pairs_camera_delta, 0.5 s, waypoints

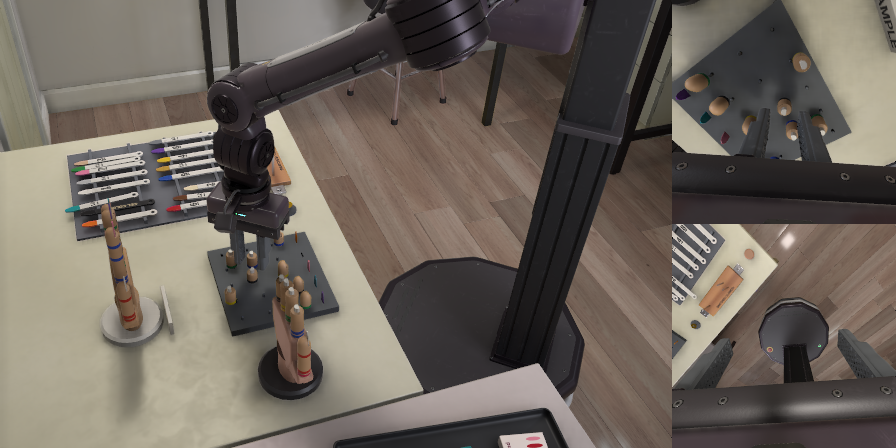R -47 -508 1315, -3 75 66, 37 -60 71, 110. L -130 52 1131, -3 75 66, -95 -23 23, 28. Base. Camera 1626, 3 -75 -66

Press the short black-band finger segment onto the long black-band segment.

R: position x=+0 y=+0 z=+0 | L: position x=-1 y=+19 z=+16 | base forward=+0 left=+0 turn_left=+0.0
